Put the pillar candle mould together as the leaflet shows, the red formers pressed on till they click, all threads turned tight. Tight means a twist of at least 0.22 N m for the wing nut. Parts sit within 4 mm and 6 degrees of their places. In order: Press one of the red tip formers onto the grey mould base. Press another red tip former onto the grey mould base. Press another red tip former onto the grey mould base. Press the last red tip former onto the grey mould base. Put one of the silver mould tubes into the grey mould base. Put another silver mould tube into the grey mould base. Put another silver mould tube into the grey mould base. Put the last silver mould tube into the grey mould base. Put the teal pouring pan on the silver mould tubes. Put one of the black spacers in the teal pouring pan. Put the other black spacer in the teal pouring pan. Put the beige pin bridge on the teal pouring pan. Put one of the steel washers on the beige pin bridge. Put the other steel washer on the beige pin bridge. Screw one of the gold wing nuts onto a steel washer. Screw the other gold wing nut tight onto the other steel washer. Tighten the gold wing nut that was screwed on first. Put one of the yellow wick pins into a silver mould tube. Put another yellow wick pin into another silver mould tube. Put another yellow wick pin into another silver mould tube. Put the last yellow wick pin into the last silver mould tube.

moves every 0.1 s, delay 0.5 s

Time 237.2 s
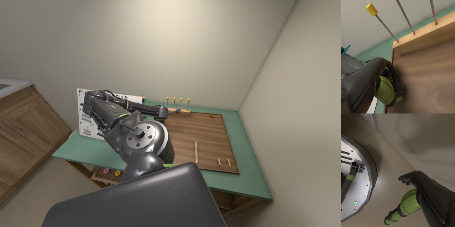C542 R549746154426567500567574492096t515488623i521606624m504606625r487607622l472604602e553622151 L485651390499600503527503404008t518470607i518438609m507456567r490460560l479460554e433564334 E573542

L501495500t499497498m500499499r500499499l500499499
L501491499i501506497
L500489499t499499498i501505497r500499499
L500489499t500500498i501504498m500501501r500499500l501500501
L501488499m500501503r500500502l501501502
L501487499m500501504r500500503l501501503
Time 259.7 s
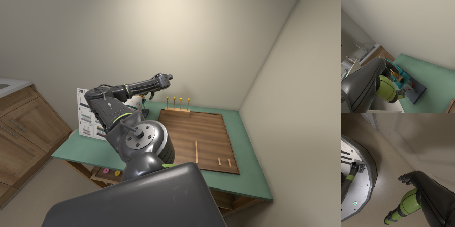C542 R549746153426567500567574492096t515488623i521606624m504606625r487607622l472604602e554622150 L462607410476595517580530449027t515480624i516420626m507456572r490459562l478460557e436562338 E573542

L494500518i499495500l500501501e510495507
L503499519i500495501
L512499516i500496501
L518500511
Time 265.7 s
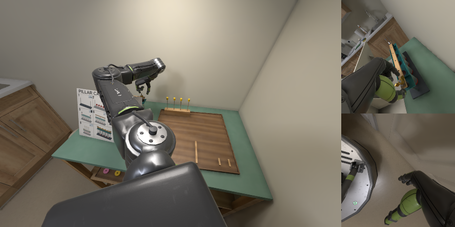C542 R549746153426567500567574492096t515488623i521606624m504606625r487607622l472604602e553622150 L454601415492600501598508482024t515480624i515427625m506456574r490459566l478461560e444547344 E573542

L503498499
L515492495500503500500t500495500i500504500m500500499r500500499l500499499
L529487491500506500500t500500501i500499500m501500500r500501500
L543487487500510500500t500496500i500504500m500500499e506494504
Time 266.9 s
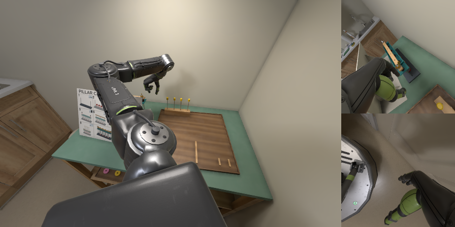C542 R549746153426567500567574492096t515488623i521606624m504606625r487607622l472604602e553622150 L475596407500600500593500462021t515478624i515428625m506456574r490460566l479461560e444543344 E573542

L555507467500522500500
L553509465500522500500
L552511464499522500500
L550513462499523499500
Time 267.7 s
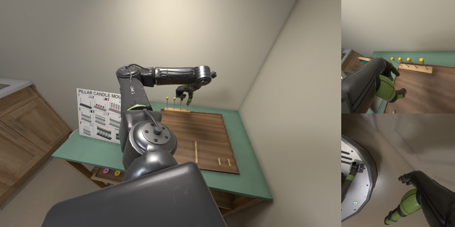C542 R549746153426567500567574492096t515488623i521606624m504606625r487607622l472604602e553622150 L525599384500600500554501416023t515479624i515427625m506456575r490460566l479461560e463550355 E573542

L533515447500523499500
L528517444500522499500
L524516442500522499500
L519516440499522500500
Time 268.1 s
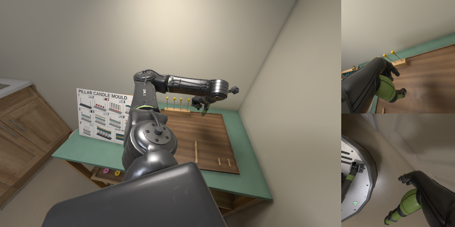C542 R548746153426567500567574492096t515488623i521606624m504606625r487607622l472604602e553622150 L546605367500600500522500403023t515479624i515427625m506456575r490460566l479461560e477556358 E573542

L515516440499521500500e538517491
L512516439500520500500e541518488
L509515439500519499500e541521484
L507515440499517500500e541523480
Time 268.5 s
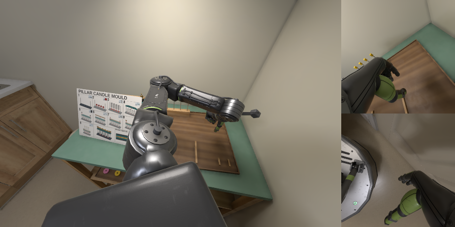C542 R548746153426567500566574492096t515488623i521606624m504606625r487607622l472604602e553622150 L560613345500600500489500401023t515479624i515427625m506456575r490460566l479461560e492563359 E573542

L505514443499516500500e542516476
L504513449500514500500e541505478
L504510457500511499500e538497479
L503508466499508500500e532493482
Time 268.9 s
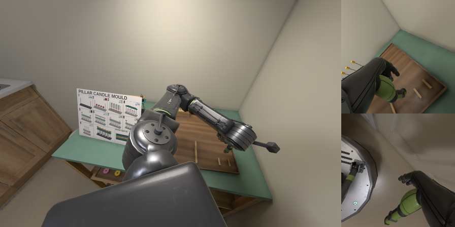C542 R548746154425567500566574492096t515488623i521606624m504606625r487607622l472604602e553622150 L568620319500600500458500409023t515479624i515427625m506456575r490460566l479461560e509571355 E573542

L501505475499506500500e524493485
L500502486e513496491
L499500496500501500500
hold
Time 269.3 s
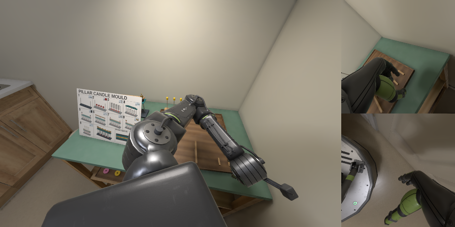C542 R548746154426567500566574492096t515488623i521606624m504606625r487607622l472604602e552622151 L570627295500600500438500422023t515479624i515427625m506456575r490460566l479461560e527578346 E573542

hold
L499499500
hold
B498502501
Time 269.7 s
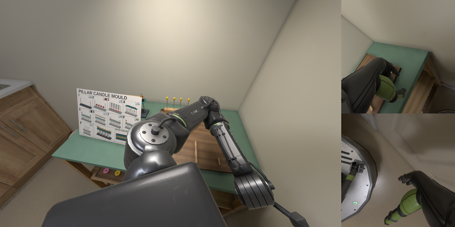C542 R548746154426567500566574492096t515488623i521606624m504606625r487607622l472604602e552622151 L571629283501600500431500428023t515479624i515427625m506456575r490460566l479461560e537575340 E573542

B490506505
B480513511
B469520517
B460526522
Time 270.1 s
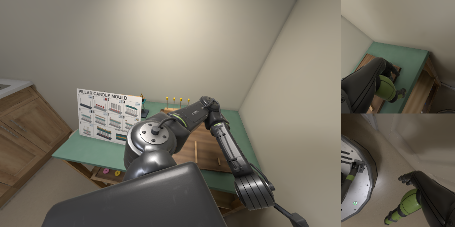C542 R548746154425567500566574492096t515488623i521606624m504606625r487607622l472604602e552622151 L571629283500600500431500428023t515479624i515427625m506456575r490460566l479461560e537575339 E573542

B453530526
B448533528
B446535529
B445535530
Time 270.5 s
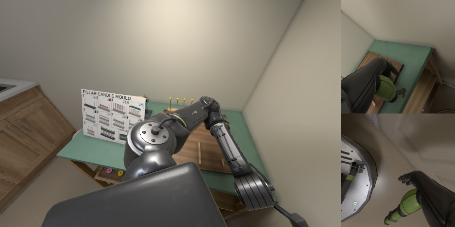C542 R546747154425566501566575492096t515488623i521606624m504606625r487607622l472604602e551622151 L570630284500600500431500428023t515479624i515427625m506456575r490460566l479461560e538575339 E573542

B447533529
B451531527
B458527523
B465522519
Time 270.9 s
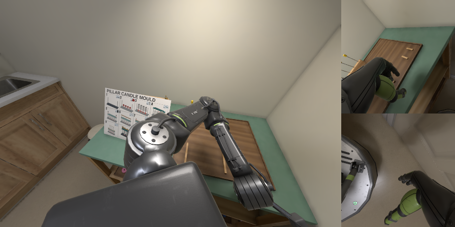C542 R548746153425567500566574492096t515488623i521606624m504606625r487607622l472604602e555622149 L571629283500600500431500428023t515479624i515427625m506456575r490460566l479461560e542575338 E573542

B475517514
B485510508
hold
hold
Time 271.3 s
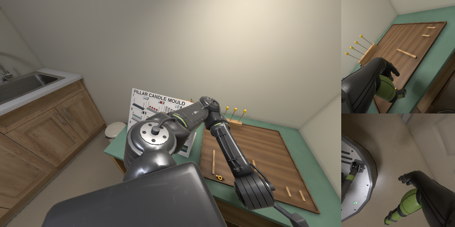C542 R549746153426567500567574492096t515488623i521606624m504606625r487607622l472604602e555622149 L572629283501600500431500428023t515479624i515427625m506456575r490460566l479461560e542575338 E573542

hold
hold
hold
hold
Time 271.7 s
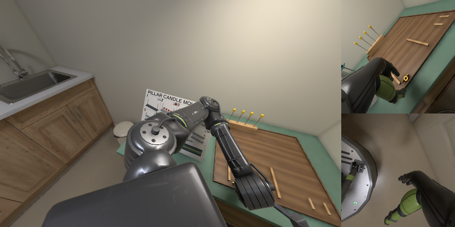C542 R549746153426567500567574492096t515488623i521606624m504606625r487607622l472604602e554622150 L572629283501600500431500428023t515479624i515427625m506456575r490460566l479461560e540575338 E573542

hold
hold
hold
hold
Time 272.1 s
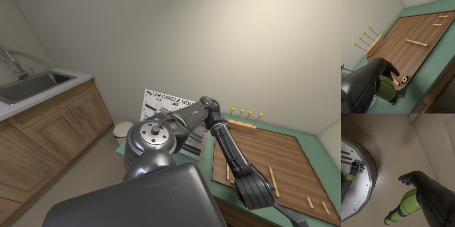C542 R548747154425567500566574492096t515488623i521606624m504606625r487607622l472604602e552622151 L571629283500600500431500428023t515479624i515427625m506456575r490460566l479461560e537575339 E573542

L495506498e502499499
L491514497e505497497
L489519496
L490520496
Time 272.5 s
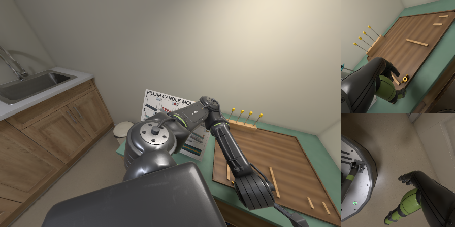C542 R548746154425567500566574492096t515488623i521606624m504606625r487607622l472604602e552622151 L571629283500600500431500428023t515479624i515427625m506456575r490460566l479461560e537575339 E573542

L493520497
L497518499
L499513500
L500508501
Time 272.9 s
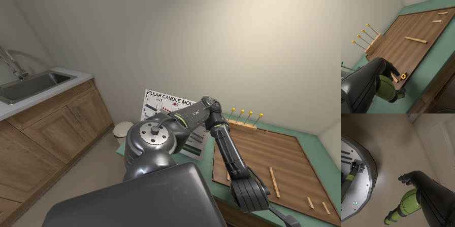C542 R548747154425567500566574492096t515488623i521606624m504606625r487607622l472604602e552622151 L569634283500600500431500428023t515479624i515427625m506456575r490460566l479461560e538575339 E573542

L501504503
L502501504
L503500505
L504500505
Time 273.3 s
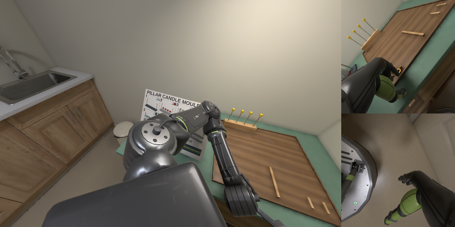C542 R548746154425567500566574492096t515488623i521606624m504606625r487607622l472604602e552622151 L567642282500600500431500428023t515479624i515427625m506456575r490460566l479461560e538580337 E573542

L505501506e499494503
L505501506
L505501506
L504500506
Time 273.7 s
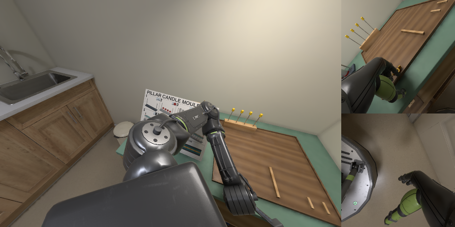C542 R548746154425567500566574492096t515488623i521606624m504606625r487607622l472604602e552622151 L568644283500600500431500428023t515479624i515427625m506456575r490460566l479461560e537581338 E573542

L504499506
L503499505
L502499503
hold
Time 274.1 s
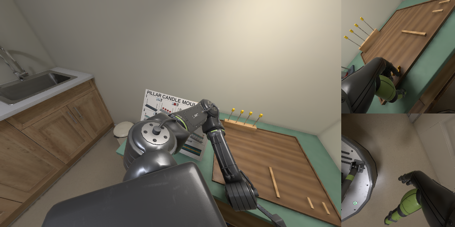C542 R548747154425567500566574492096t515488623i521606624m504606625r487607622l472604602e552622151 L570645285500600500431500428022t515479624i515427625m506456575r490460566l479461560e536579339 E573542

L498495499
L497491499
L499486501
L503484504
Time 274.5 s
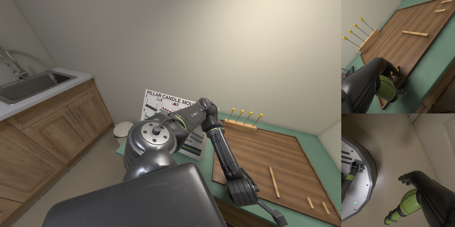C542 R548747154425567500566574492096t515488623i521606624m504606625r487607622l472604602e552622151 L572645287500600500431500428022t515479624i515427625m506456575r490460566l479461560e535578340 E573542

L508486509
L512489514
L513494517e494486509
L512499516e494490507
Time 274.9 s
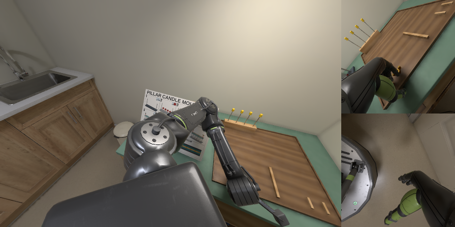C542 R548747154425567500566574492096t515488623i521606624m504606625r487607622l472604602e552622151 L572643287500600500431500428023t515479624i515427625m506456575r490460566l479461560e535577341 E573542

L508500510
hold
hold
L499499500
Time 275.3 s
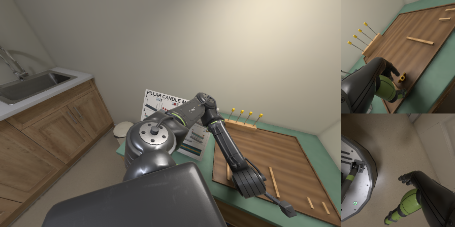C542 R548747154425567500566574492096t515488623i521606624m504606625r487607622l472604602e552622151 L576638292500600500431500428023t515479624i515427625m506456575r490460566l479461560e533573343 E573542

hold
hold
L498500501
L497500501
hold
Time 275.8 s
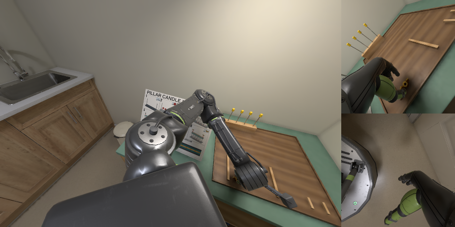C542 R548747154425567500566574492096t515488623i521606624m504606625r487607622l472604602e552622151 L579638295500600500431500428023t515479624i515427625m506456575r490460566l479461560e532570345 E573542

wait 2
L499501500
L498508501
L498514501500501501500
L498516501
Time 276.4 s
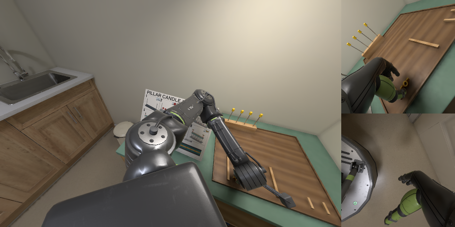C542 R548747154425567500566574492096t515488623i521606624m504606625r487607622l472604602e552622151 L579638295500600500431500428023t515479624i515427625m506456575r490460566l479461560e531571345 E573542

L499514500
L499511500
L499508499
L499504500
hold
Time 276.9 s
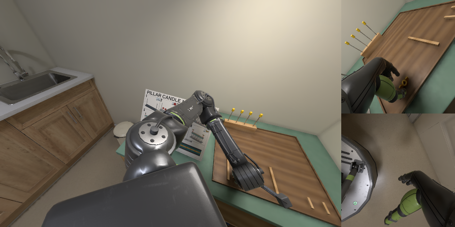C542 R548747154425567500566574492096t515488623i521606624m504606625r487607622l472604602e552622151 L579641296500600500431500428023t515479624i515427625m506456575r490460566l479461560e531572345 E573542

L499504500
Li500500501
hold
hold
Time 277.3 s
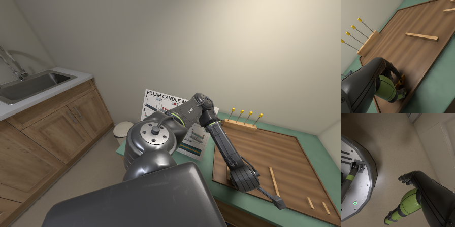C542 R548747154425567500566574492096t515488623i521606624m504606625r487607622l472604602e552622151 L579646296500600500430500428023t515479624i515427625m506456575r490460566l479461560e531575344 E573542

L499499500t501495500i500505500
L498498500
L499498500500499500500t500495500i500507500
L499498499t500496500i500506500
Lt500496500i500506500
Lt500496500i501507500
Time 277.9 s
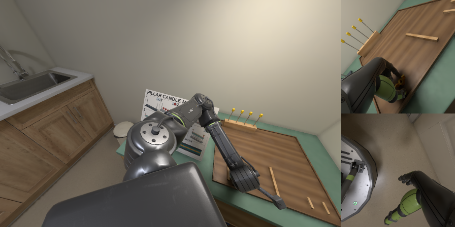C542 R548747154426567500567574492096t515488623i521606624m504606625r487607622l472604602e553622151 L579646296500600500430500428023t514480624i515428626m506456575r490460566l479461560e531575344 E573542

Lt500496500i501506500
Lt500496500i501506500
Lt500499500i500503499
L499498500t501494498i501507497m500500499r500500499l500500499
